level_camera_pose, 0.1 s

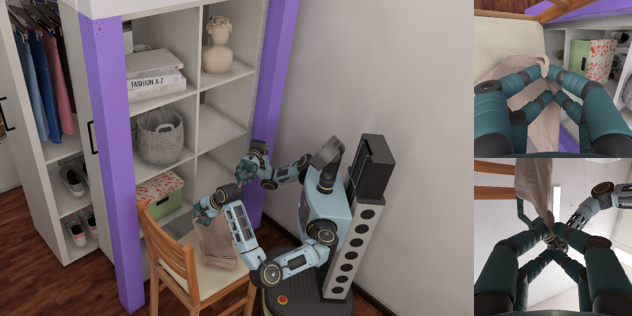R 122 1117 1311, -33 11 -94, 94 3 -33, 0, tips 18 -9 132, 19 6 132, -19 5 132, -19 -5 132. L -42 1154 1130, -45 83 33, -58 -55 60, 1, tips 19 -2 128, 19 -19 128, -19 -6 132, -19 8 132. Camera 1955, 5 61 79, 100 -9 0
R531779578467511406594503467000t500500500i500500500m500500500r500500500 L489789532455583533442445560001t500500500i500500500m500500500r500500500

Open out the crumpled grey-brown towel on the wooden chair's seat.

R527765582455507411589501455000t501527484i500463473m500465474r500535474 L482774537447574541451434557000t499483489i500528487m500538471r500463473
